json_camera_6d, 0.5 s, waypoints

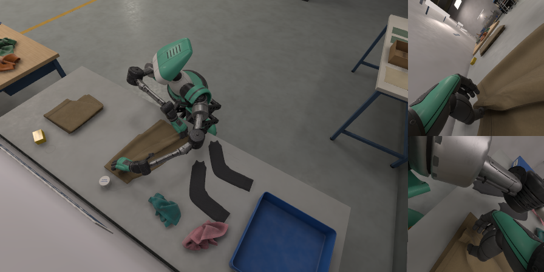R -154 -25 1356, -20 48 85, 84 53 -10, 34, tips 15 22 124, 21 71 125, 4 71 125, -13 72 122, -28 74 110. L -474 186 1199, -50 52 70, 77 63 8, 33, tips 15 -23 125, 21 -71 126, 4 -71 125, -13 -71 122, -28 -73 109. Base. Camera 1161, 5 -57 -82
{"right": {"position": [-0.154, -0.025, 1.356], "rotation": [0.505, -0.697, 0.509, 0.839, 0.534, -0.102], "gripper": 0.034, "thumb": [0.015, 0.022, 0.124], "index": [0.021, 0.071, 0.125], "middle": [0.004, 0.071, 0.125], "ring": [-0.013, 0.072, 0.122], "little": [-0.028, 0.074, 0.110]}, "left": {"position": [-0.474, 0.186, 1.199], "rotation": [0.399, -0.575, 0.714, 0.768, 0.635, 0.082], "gripper": 0.033, "thumb": [0.015, -0.023, 0.125], "index": [0.021, -0.071, 0.126], "middle": [0.004, -0.071, 0.125], "ring": [-0.013, -0.071, 0.122], "little": [-0.028, -0.073, 0.109]}, "base": [0.000, 0.000, 0.000]}

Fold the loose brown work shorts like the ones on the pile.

{"right": {"position": [-0.158, -0.038, 1.338], "rotation": [0.505, -0.693, 0.515, 0.855, 0.483, -0.189], "gripper": 0.048, "thumb": [0.015, 0.016, 0.124], "index": [0.021, 0.078, 0.125], "middle": [0.004, 0.078, 0.125], "ring": [-0.013, 0.078, 0.122], "little": [-0.028, 0.081, 0.110]}, "left": {"position": [-0.469, 0.172, 1.181], "rotation": [0.432, -0.546, 0.718, 0.819, 0.572, -0.058], "gripper": 0.046, "thumb": [0.015, -0.018, 0.125], "index": [0.021, -0.076, 0.126], "middle": [0.004, -0.076, 0.125], "ring": [-0.013, -0.077, 0.122], "little": [-0.028, -0.079, 0.109]}, "base": [0.000, 0.000, 0.000]}
